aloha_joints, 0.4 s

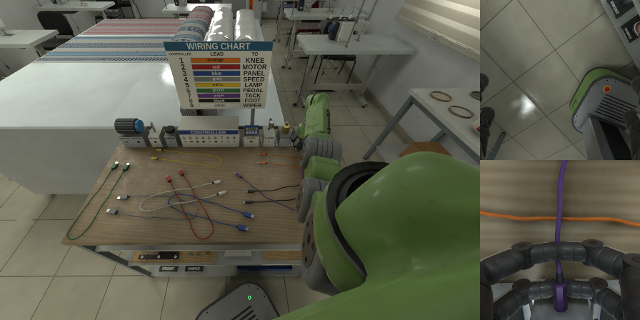R joints 46 49 21 23 142 114 37, 499 -625 28, -2 1 -100, 50 86 0, 0, tips 18 -6 130, 18 4 130, -18 11 129, -18 -12 129. L joints 54 -23 68 68 60 -148 118, 299 499 26, 0 0 -100, 38 -93 0, 126, tips 18 74 147, 18 -74 147, -18 -74 147, -18 74 147. Torso joints 706. Base. Head -30 50. Camera 100 -40 699, 56 -32 -76, -50 -87 0
[0.943, -0.407, 1.180, 1.194, 1.049, -2.585, 2.066, 1.00, 0.018, 0.074, 0.147, 0.018, -0.074, 0.147, -0.018, -0.074, 0.147, -0.018, 0.074, 0.147, 0.795, 0.853, 0.358, 0.394, 2.482, 1.989, 0.648, 0.00, 0.018, -0.006, 0.130, 0.018, 0.004, 0.130, -0.018, 0.011, 0.129, -0.018, -0.012, 0.129, 0.706, 0.000, 0.000, 0.000, -0.524, 0.868]

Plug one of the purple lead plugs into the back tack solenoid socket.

[0.944, -0.408, 1.181, 1.195, 1.049, -2.585, 2.065, 1.00, 0.018, 0.074, 0.147, 0.018, -0.074, 0.147, -0.018, -0.074, 0.147, -0.018, 0.074, 0.147, 0.795, 0.855, 0.356, 0.391, 2.481, 1.990, 0.647, 0.08, 0.018, -0.018, 0.131, 0.018, 0.018, 0.131, -0.018, 0.018, 0.131, -0.018, -0.019, 0.130, 0.706, 0.000, 0.000, 0.000, -0.523, 0.868]
